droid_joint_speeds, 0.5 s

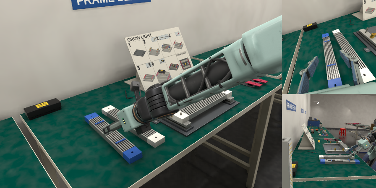R joints -94 68 -55 102 -4 6 -99, 531 391 885, 78 -4 -62, -5 -100 0, 86. Torso joints 371. Base. Camera -24 723 1302, 71 -56 -43, -63 -77 -5

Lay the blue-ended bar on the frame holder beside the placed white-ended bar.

[0.26, 0.19, 0.07, -0.30, -0.03, -0.01, 0.02, 0.37, 0.000, 0.000, 0.000, 0.000]
